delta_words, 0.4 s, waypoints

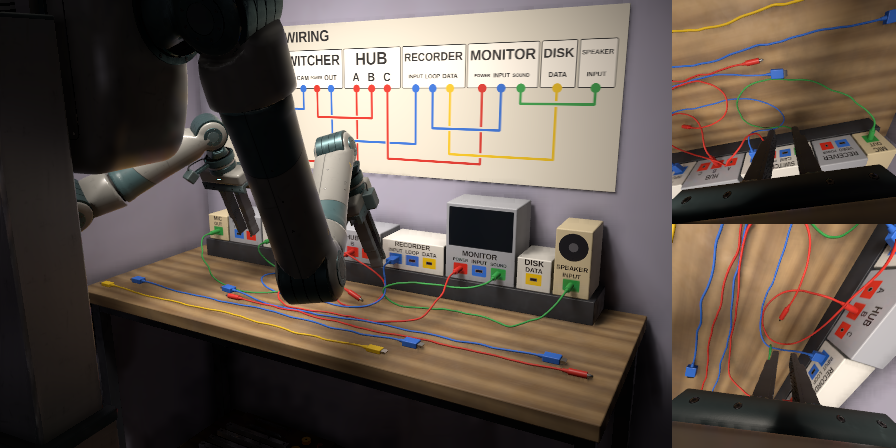R 79 410 1315, 33 93 17, 26 -26 93, 20. L -223 377 1481, 23 92 31, -81 0 59, 29. Base. Camera 515, -1 24 97, 100 3 0

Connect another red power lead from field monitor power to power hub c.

R left 32 down 13 away 18 tipnear 1 cw 19 tipleft 1 L left 35 up 2 away 18 tipaway 1 cw 1 tipright 1 B500500500
